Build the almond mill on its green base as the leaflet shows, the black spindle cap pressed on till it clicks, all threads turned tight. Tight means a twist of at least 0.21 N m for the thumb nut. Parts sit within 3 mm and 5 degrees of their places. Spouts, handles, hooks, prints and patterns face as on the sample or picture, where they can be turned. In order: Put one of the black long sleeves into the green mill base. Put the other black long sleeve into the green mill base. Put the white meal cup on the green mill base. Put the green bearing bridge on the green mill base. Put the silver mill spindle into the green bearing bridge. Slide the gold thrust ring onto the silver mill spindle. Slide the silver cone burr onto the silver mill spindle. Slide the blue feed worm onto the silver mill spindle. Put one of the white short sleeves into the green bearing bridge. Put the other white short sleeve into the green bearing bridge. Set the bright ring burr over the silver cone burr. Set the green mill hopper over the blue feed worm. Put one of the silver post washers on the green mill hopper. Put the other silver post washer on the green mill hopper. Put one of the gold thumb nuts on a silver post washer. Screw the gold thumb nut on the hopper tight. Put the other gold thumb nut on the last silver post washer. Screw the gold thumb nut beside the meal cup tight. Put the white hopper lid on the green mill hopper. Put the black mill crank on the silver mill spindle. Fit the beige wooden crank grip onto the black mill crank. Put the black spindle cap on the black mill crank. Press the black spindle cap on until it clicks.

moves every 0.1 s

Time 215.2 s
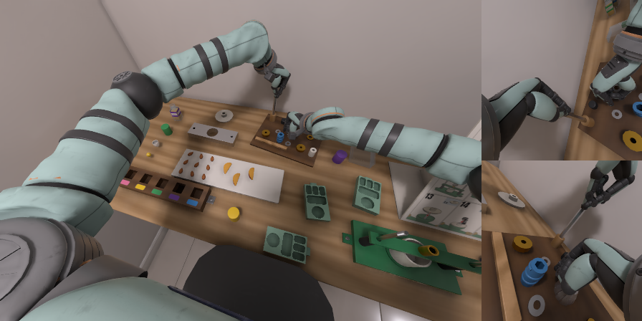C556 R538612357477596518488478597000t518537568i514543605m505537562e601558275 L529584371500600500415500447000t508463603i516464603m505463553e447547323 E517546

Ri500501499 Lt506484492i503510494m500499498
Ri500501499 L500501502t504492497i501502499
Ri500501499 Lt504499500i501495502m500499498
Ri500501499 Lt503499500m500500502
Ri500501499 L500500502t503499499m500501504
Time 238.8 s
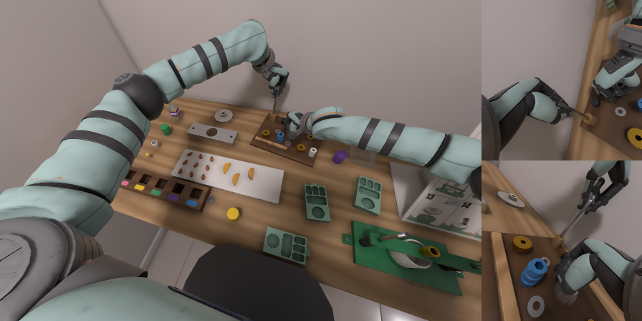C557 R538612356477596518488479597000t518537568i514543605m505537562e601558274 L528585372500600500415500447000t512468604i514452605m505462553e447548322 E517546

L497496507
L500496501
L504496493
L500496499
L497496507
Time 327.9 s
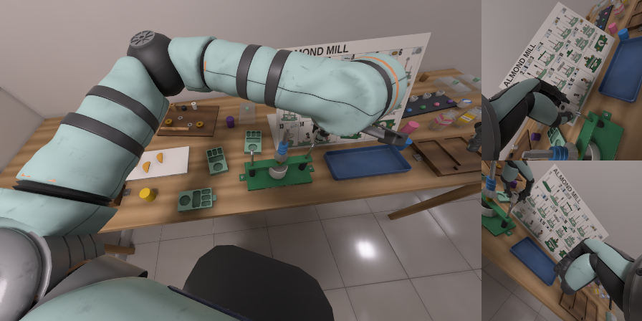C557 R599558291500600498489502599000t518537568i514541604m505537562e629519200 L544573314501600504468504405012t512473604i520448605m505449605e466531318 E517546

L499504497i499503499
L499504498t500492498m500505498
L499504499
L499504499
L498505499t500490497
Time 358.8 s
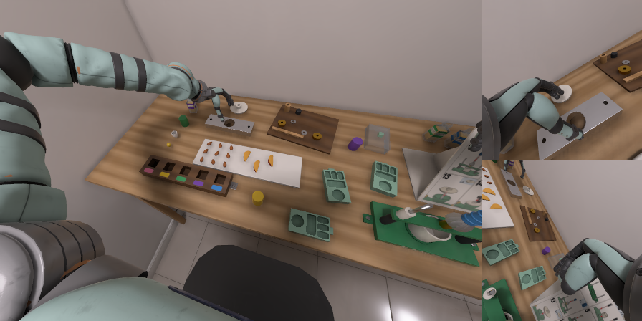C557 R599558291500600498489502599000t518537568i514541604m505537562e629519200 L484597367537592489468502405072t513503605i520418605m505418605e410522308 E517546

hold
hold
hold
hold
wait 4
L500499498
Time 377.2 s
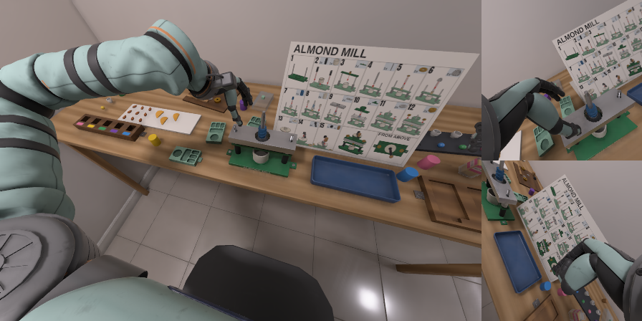C557 R599558291500600498489502599000t518537568i514541604m505537562e629519200 L499564329534594492471502404060t513497604i520424605m505424605e402534306 E517546

L456484497502500510500
L454486497503500511500
L454487497503500511500
L454487497502500511500
L454487497502500511500
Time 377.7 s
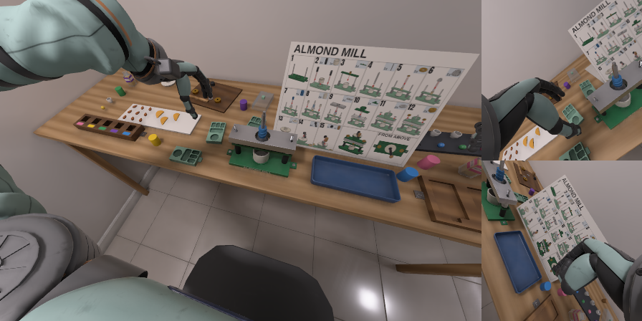C557 R599558291500600498489502599000t518537568i514541604m505537562e629519200 L473557328516599496471501404060t513497604i520424605m505424605e387524289 E517546

L457488497503500510500
L461489497502500510500
L470492498501499508500
L480494499501499505500
L490496499
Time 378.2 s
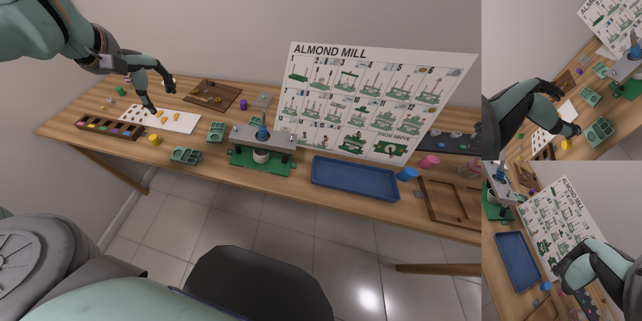C557 R599558291500600498489502599000t518537568i514541604m505537562e629520201 L455552327501600500471500404060t513497604i520424605m505424605e381518273 E517546

L497498499
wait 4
L500499499
hold
hold
hold
B503495500
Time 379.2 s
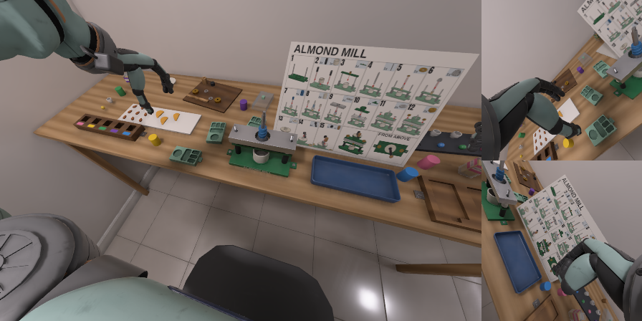C557 R599558291500600498489502599000t518537568i514541604m505537562e629520200 L454552327500600500471500404060t513497604i520424605m505424605e380518272 E517546

B508487500
B513478500
B518469501
B523461501
B527455500
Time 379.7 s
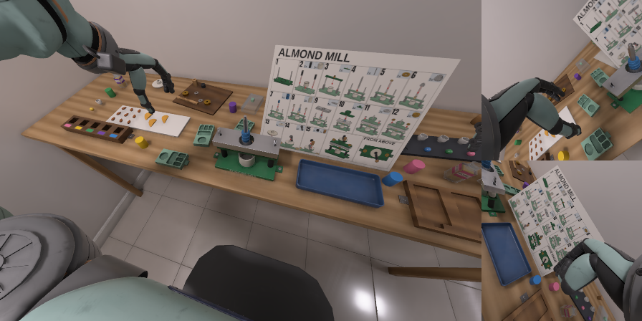C557 R600558291501600498489502599000t518537568i514541604m505537562e630520201 L455552328500600500471500404060t513497604i520424605m505424605e382518273 E517546

B530451500
B531447501
B533445501
B534444501
B533445501
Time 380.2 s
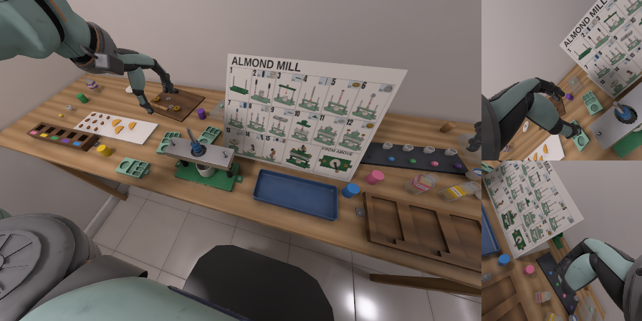C557 R599558291501600498489502599000t518537568i514541604m505537562e629520201 L454552327500600500471500404060t513497604i520424605m505424605e381518272 E517546

L500499499 B531447501
B529452501
B525457500
B521464500
L496499498 B517472501
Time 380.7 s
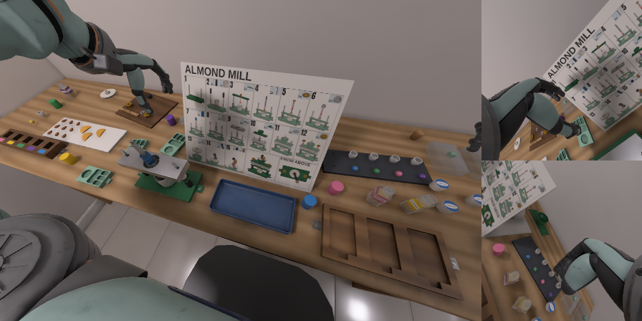C557 R599559291500600498489502599000t518537568i514541604m505537562e628519200 L453552327500600500471500404060t513497604i520424605m505424605e379518271 E517546

B512480501
B507489500
hold
hold
hold
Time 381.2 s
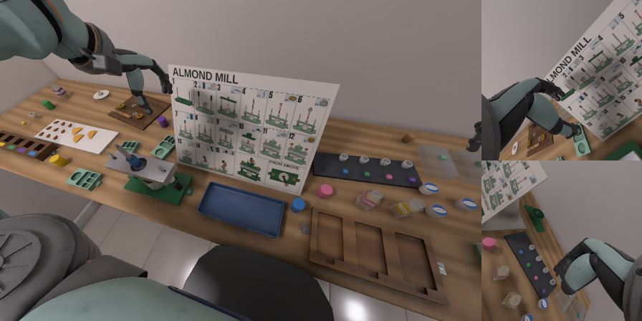C557 R599558291501600498489502599000t518537568i514541604m505537562e629519200 L454552327500600500472500404060t513497604i520424605m505424605e380518271 E517546

hold
hold
hold
Rt499500505i500506502m500500503
Rt498494522i500521504m499502516
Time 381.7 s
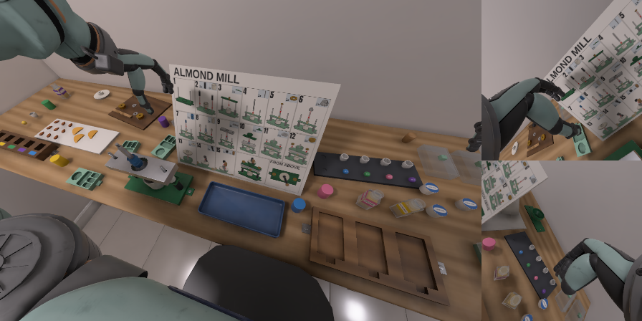C557 R599558291500600498489502599000t518537568i514542605m505537563e629519200 L454552327500600500471500404060t513497604i520424605m505424605e380518272 E517546

Rt496475535i502536502m499520535
Rt496460531i505539499m499539538
Rt497458517i504526498m501550527
Rt499475504i504517497m501536511
Rt499487499m501521501
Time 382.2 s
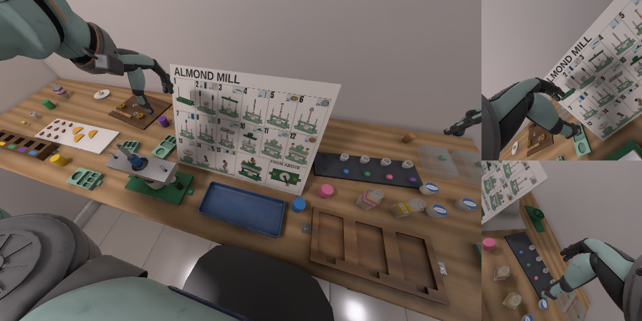C557 R599558291500600498489502599075t513496605i518585606m505582606e629520200 L454552327500600500471500404060t513497604i520424605m505424605e380518272 E517546

Rt499494498
hold
R499500503500499500500
R499505512500495500500
R499511524501490500500
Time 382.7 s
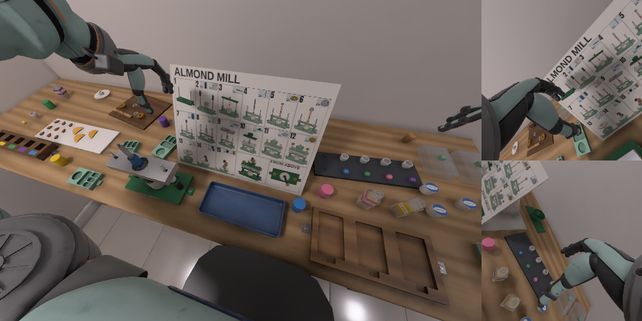C557 R599560294501600498486502599081t512489603i519587605m505590605e630520204 L454552327500600500471500404060t513497604i520424605m505424605e380518272 E517546

R498516536501486500500
R497519543501484501500
R497520545501482501500
R497520545502482500500
R497520546502482500500
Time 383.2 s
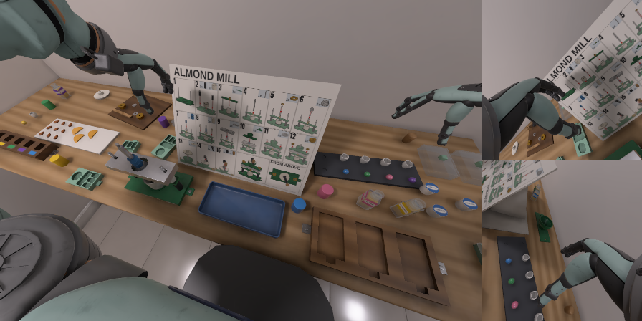C557 R598571317500600499456501590081t512489603i519587605m505590605e631527227 L454552327500600500471500404060t513497604i520424605m505424605e380518271 E517546

R496520546502482500500
R495521546502483500500e483522553
R491520545502484500500
R483518539502486500500
R476516532502489500500
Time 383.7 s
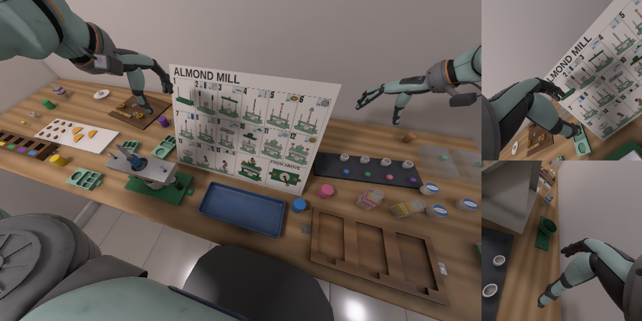C557 R593582342499600500430499571081t512489603i519588605m505590605e621539254 L454552327500600500471500404060t513497604i520424605m505424605e380518271 E517546

R471512525501493500500
R467509519501496500500
R464507515
R463506512
R463506511e481501517
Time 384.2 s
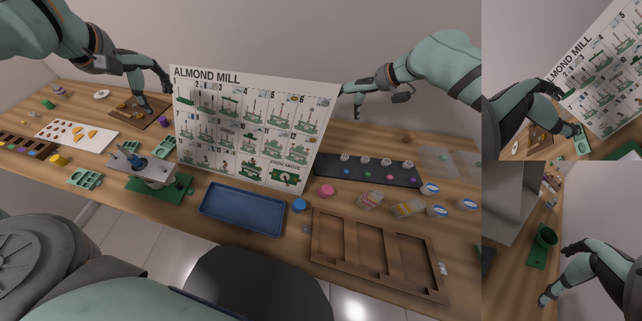C557 R575589353499600500425499566081t512489603i519588605m505590605e610544268 L454552327500600500471500404060t513497604i520424605m505424605e380518271 E517546

R463506511e479500517
R463506510
R463505510
R463506510
R466505509
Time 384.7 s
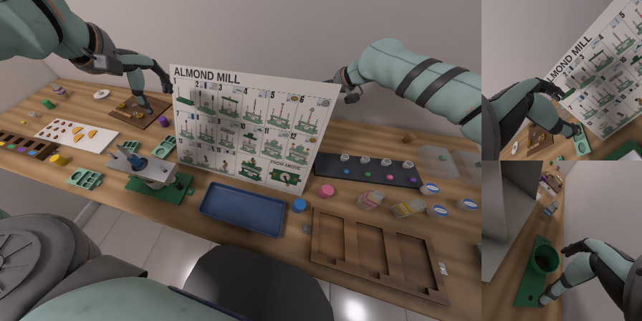C557 R554593360499600500425499566081t512489603i519588605m505590605e597545277 L454552327500600500471500404060t513497604i520424605m505424605e380518271 E517546

R474503507
R483501504
R492500501
hold
hold
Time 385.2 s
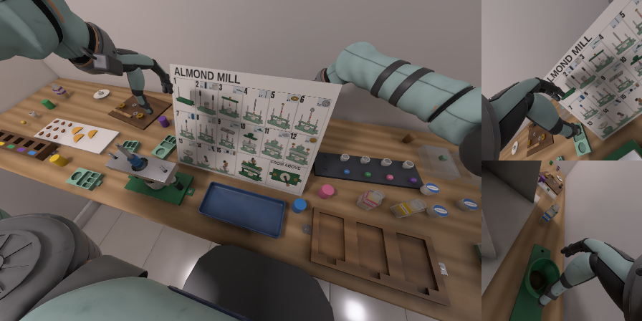C557 R546594362499600501425499566081t512489603i519588605m505590605e591546280 L454552327500600500471500404060t513497604i520424605m505424605e381518271 E517546

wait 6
R501498498
hold
R501498498
hold
hold
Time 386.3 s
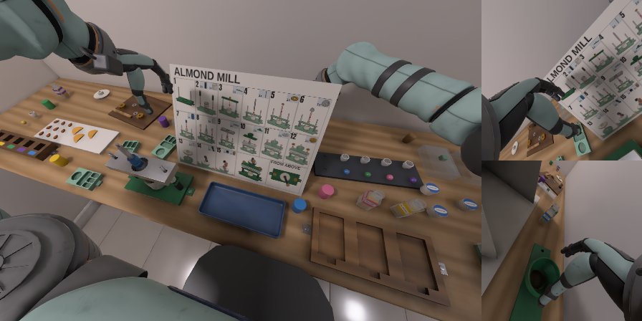C557 R546594362499600501425499566081t512489603i519588605m505590605e591546280 L454552327500600500471500404060t513497604i520424605m505424605e381518271 E517546

R501507498
R500515498
R500517498
R500517498t500504502i500497501m500497500
R500514498t500505502m500495500
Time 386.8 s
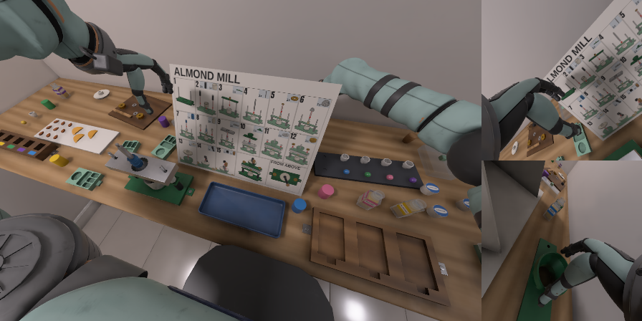C557 R546603362499600501425499566081t512491604i519586605m505589605e591550280 L454552327500600500471500404060t513497604i520424605m505424605e381518271 E517546

R500509498m500495500e496504501
R501504498t500503501m500499500
Rt500512502i500496501m500496501
Rt501519503i500491502m500492501
Rt501522502i500489502m500491501
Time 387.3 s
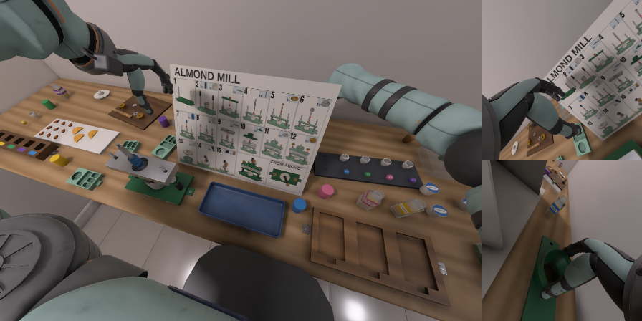C557 R546605362499600501425498566072t512498606i520584606m505583606e590551280 L454552327500600500471500404060t513497604i520424605m505424605e381518271 E517546

Rt501526501i499485502m500489500
Rt501526501m500489500
Rt501527499i499482501m500485499
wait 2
Rt501527499
R501497498i499485502
R502491498
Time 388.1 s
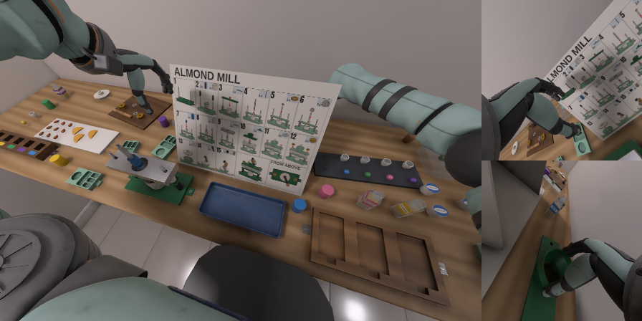C557 R546605362499600501425498566069t512500606i520581606m505581606e591551280 L454552327500600500471500404060t513497604i520424605m505424605e381518271 E517546

R503484498
R507481496
R513481493
R521484491
R528487489
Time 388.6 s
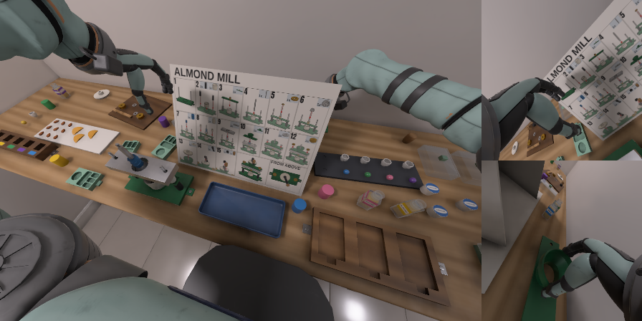C557 R554597359499600501425498566069t512500606i520581606m505581606e596547277 L454552327500600500471500404060t513497604i520424605m505424605e381518271 E517546

R533488488
R536488487
R537488486e520494485
R538487486
R537487486
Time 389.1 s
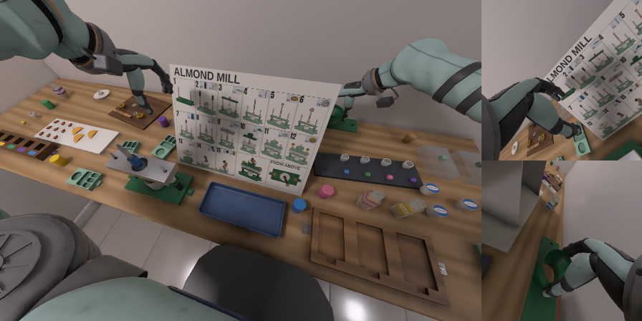C557 R574591353499600501425498566069t512500606i520581606m505581606e609544268 L454552327500600500471500404060t513497604i520424605m505424605e380518271 E517546

R537488486t503527500i498485502
R537487486
R536487485
R533485481
R528482476e516489479
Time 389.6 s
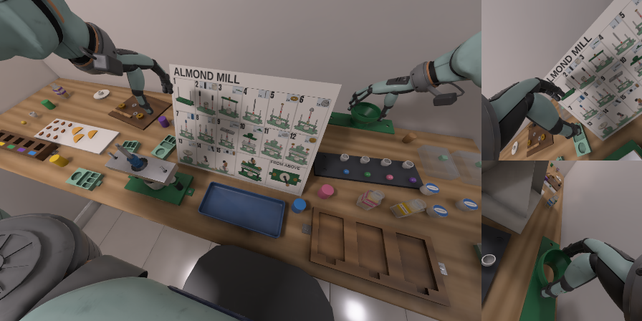C557 R593584344499600501425498566069t513500606i520581606m505581606e618542258 L454552327500600500471500404060t513497604i520424605m505424605e380518271 E517546

R521478471
R515475466
R506474462
R498473460t500528500i498485501m501488500
R494473460
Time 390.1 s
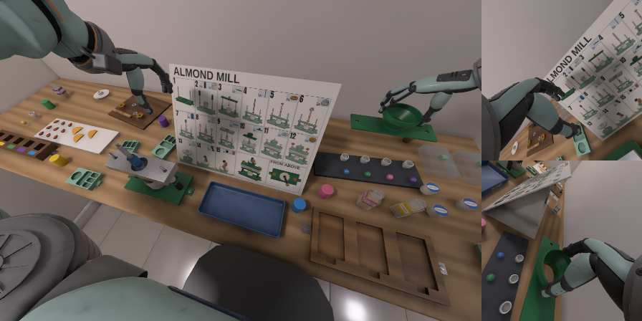C557 R598571325499600502425498566069t513500606i519581606m505581606e628534241 L454552327500600500471500404060t513497604i520424605m505424605e380518271 E517546

R493473460
R492473460
R492473460
R492472459
R492473460
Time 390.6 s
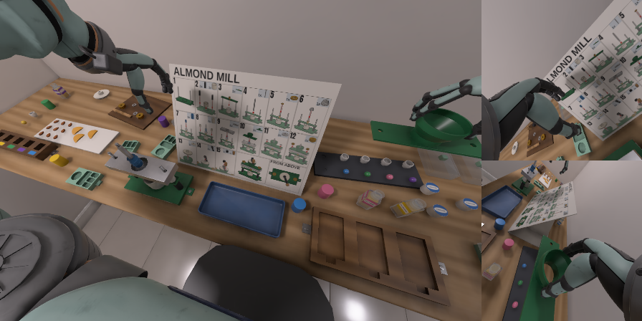C557 R594557303499600502425498566069t513500606i519581606m505581606e631525221 L454552327500600500471500404060t513497604i520424605m505424605e380518271 E517546

R492474462
R493475464
R495480471
R496487480
R497492490
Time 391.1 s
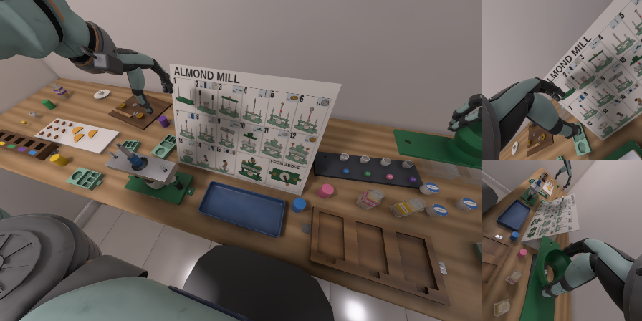C557 R591547288499600501425498566069t513500606i519581606m505581606e630520206 L454552327500600500471500404060t513497604i520424605m505424605e380518272 E517546

hold
hold
hold
hold
hold
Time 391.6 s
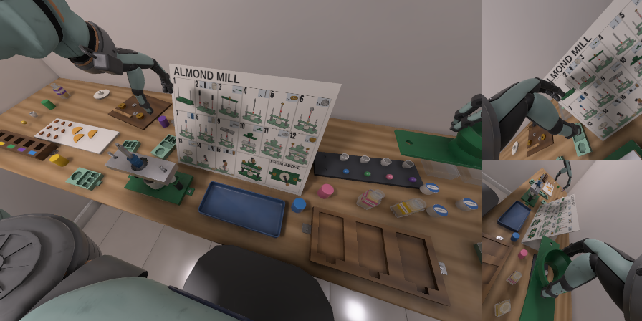C557 R591547288499600501425498566069t513500606i519581606m505581606e630520205 L454552327500600500471500404060t513497604i520424605m505424605e380518272 E517546

hold
hold
R499498500t500527499i499485501m501487499
hold
R499498499
hold
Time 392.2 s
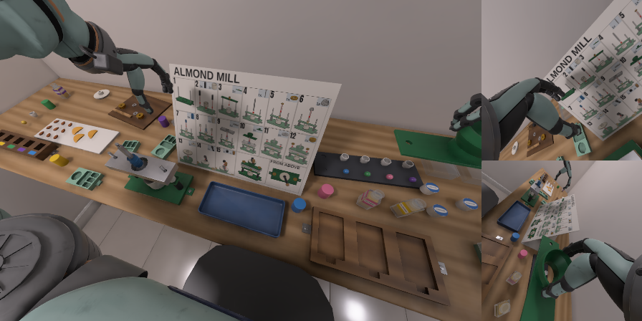C557 R591547288499600501425498566068t512500605i520581606m505581606e630520206 L454552327500600500471500404060t513497604i520424605m505424605e380518272 E517546

hold
B499501499
B497506497
B493512495
B489519492
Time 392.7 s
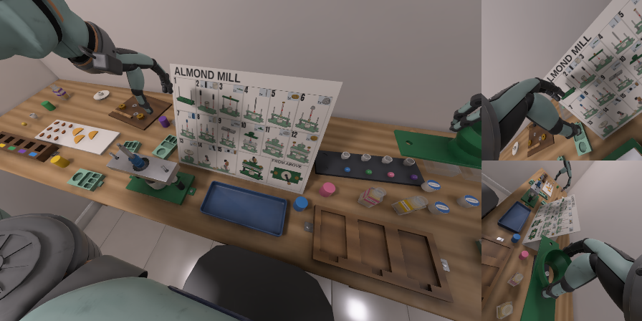C557 R591547288498600501425498566068t512500605i520581606m506581606e630520206 L453552327500600500471500404060t513497604i520424605m505424605e380518271 E517546

B486525488
R495497498 B483531485
B480536483
B477541481
Rt502527500 B475545479
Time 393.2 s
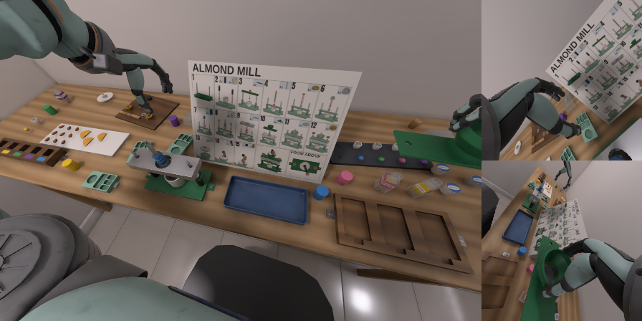C557 R591547288498600501425498566068t512500605i520581606m506581606e632520207 L454552327500600500471500404060t513497604i520424605m505424605e382518271 E517546

B472550477
B470553475
B469556474
B468559473
B467560472
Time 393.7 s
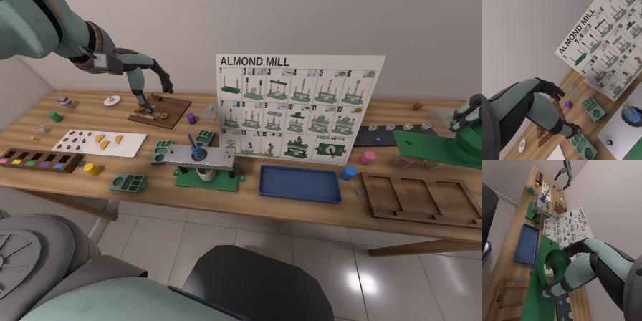C557 R591547288499600501425498566069t512500605i520581606m506581606e634520208 L454552327500600500471500404060t513497604i520424605m505424605e383518271 E517546

B467561472
B467561472
B467561472
B468559472
B469558473
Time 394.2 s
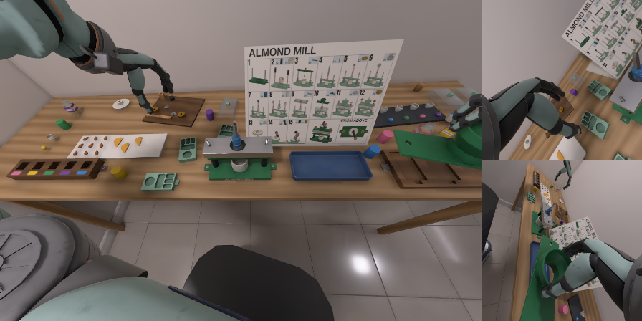C557 R591547288499600501425498566069t512500605i520581606m506581606e634520208 L454552327500600500471500404060t513497604i520424605m505424605e384518272 E517546

Rt503527500m500487500 B470555474
B471552476
B473548478
B476544480
B478539481
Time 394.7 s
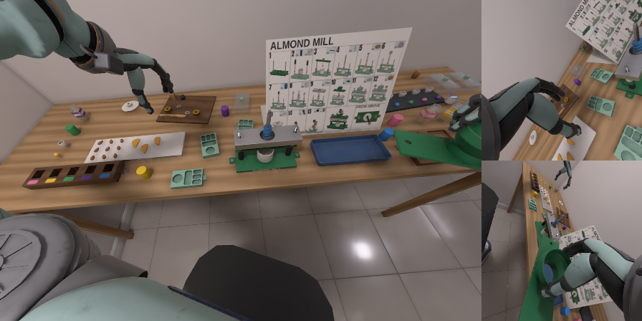C557 R591547288499600501425499566069t514500606i520581606m505581606e633520208 L454552327500600500471500404060t513497604i520424605m505424605e383518272 E517546

B481534484
B484528487
B487523490
B491517492
B494510495
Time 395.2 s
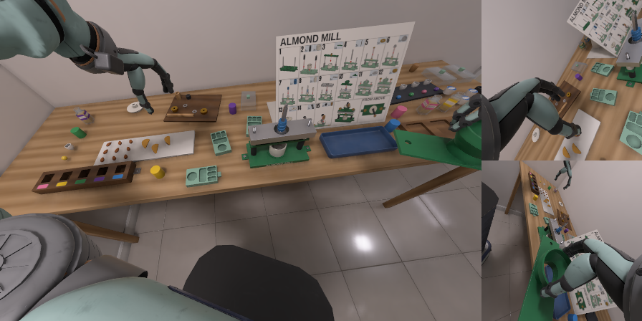C557 R591547288499600501425499566069t514500606i520581606m505581606e632520207 L454552327500600500471500404060t513497604i520424605m505424605e382518272 E517546

Rt500527500m500487499
hold
hold
hold
hold
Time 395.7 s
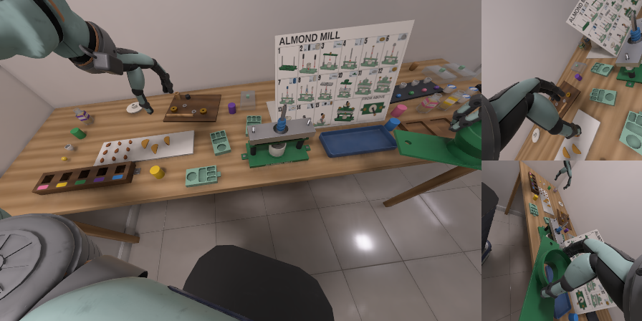C557 R591547288499600501425498566069t513500606i520581606m505581606e630520206 L454552327500600500471500404060t513497604i520424605m505424605e380518272 E517546

hold
R490496505500498500500
R481495512500496500500
R471497520500495500500
R463499527500493500500
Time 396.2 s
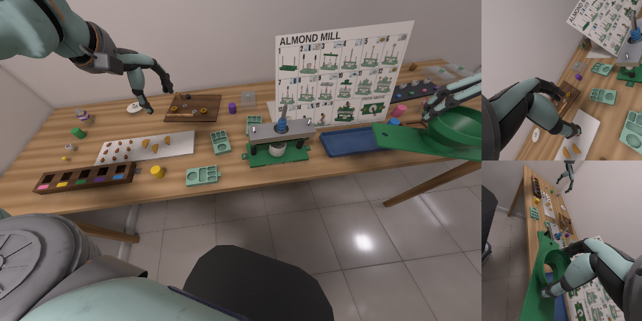C557 R581546295499600500421499561069t513500606i520581606m505581606e631521216 L454552327500600500471500404060t513497604i520424605m505424605e380518272 E517546

R458499529500492500500
R456500529501492500500
R455500529501492500500e484502552
R456500529501492501500e479500550
R456499529501492501500t500526500i499485502
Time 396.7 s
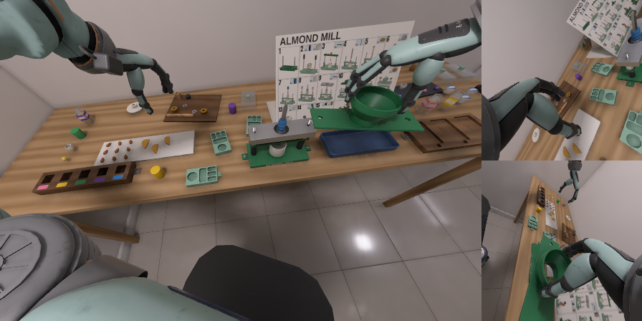C557 R557547312499600500412499547069t513500606i520581606m505581606e624523245 L454552327500600500471500404060t513497604i520424605m505424605e380518271 E517546

R457500530501492500500
R457500530501492500500
R457500529501492500500
R459500528501492501500
R463500525501493501500
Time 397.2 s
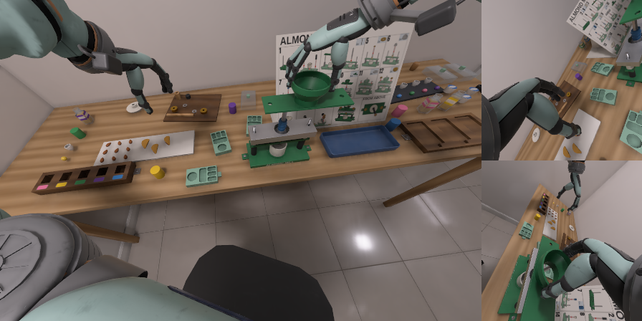C557 R534548328499600499406499533069t512500605i520581606m505581606e605524268 L454552327500600500471500404060t513497604i520424605m505424605e381518271 E517546

R473503518501495500500
R484506510501497500500
R494504503
hold
hold
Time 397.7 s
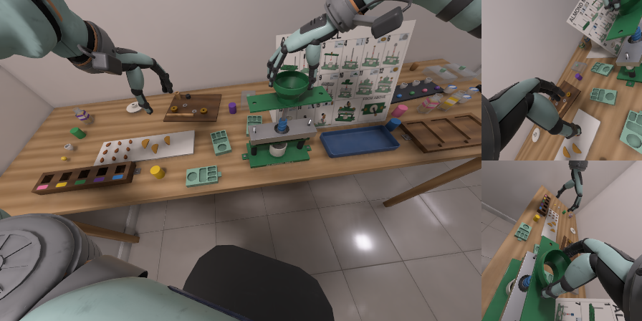C557 R527550333499600500404499529069t512500605i520581606m505581606e596526275 L454552327500600500471500404060t513497604i520424605m505424605e380518271 E517546

hold
hold
hold
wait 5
R502498498
hold
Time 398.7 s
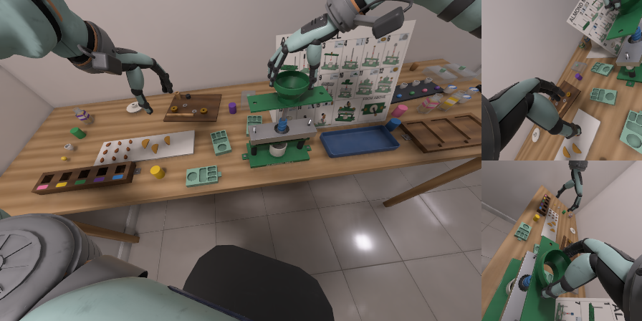C557 R528550333499600500404499529069t512500605i520581606m505581606e597526275 L454552327500600500471500404060t513497604i520424605m505424605e381518271 E517546

hold
hold
R501508498501500501500
R502519498502500501500
R502526498e506514499
R501528498
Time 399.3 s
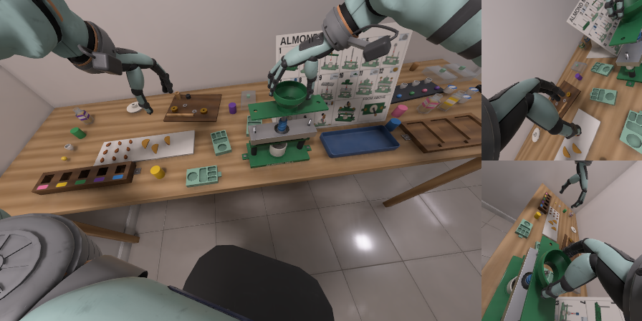C557 R528559333498600502404498529069t512500605i520581606m505581606e599530274 L454552327500600500471500404060t513497604i520424605m505424605e381518271 E517546

R500524498
R500518498
R501509499
hold
hold
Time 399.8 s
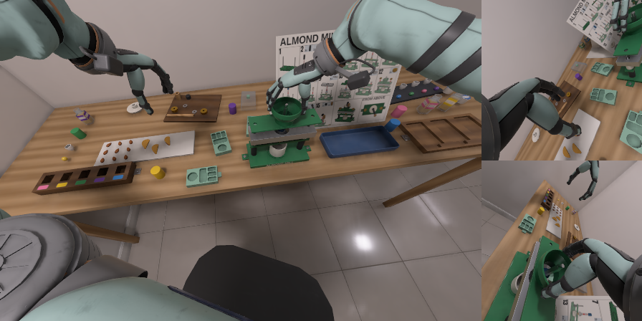C557 R528568333498600502404498529069t512500605i520581606m505581606e600535274 L454552327500600500471500404060t513497604i520424605m505424605e381518271 E517546

hold
R500499498
R500500497
R501502497
R501502498
R501502499t502526500i498484501m501487499
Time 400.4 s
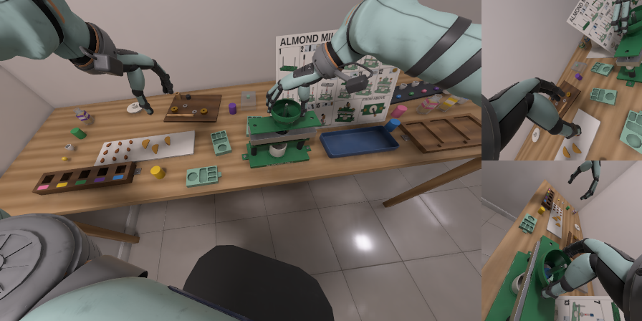C557 R528569333498600502404498529069t512500605i520581606m505581606e601536274 L454552327500600500471500404060t513497604i520424605m505424605e381518271 E517546

R501503499
R501503498
R501502498
R501501499
hold
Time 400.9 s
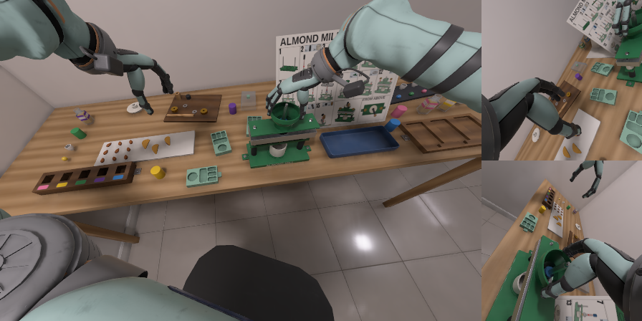C557 R528571333498600502404498529069t513500605i520581606m505581606e601538274 L454552327500600500471500404060t513497604i520424605m505424605e381518271 E517546

hold
R501498498
hold
R501500498t501528499i498483501m500486499
R501504498
R501505499
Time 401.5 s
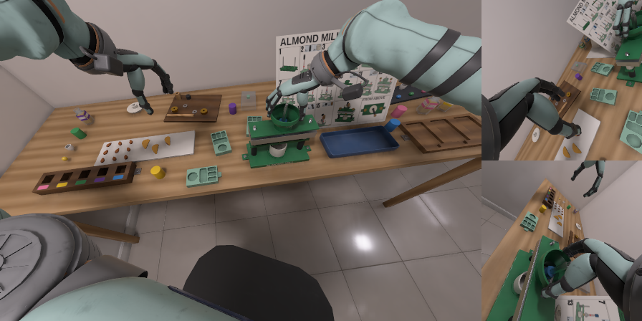C557 R528573333498600502404498529068t512500605i519580606m505581606e601538274 L454552327500600500471500404060t513497604i520424605m505424605e381518271 E517546

R501503500
hold
R500500498
R500501498
R501501497
hold
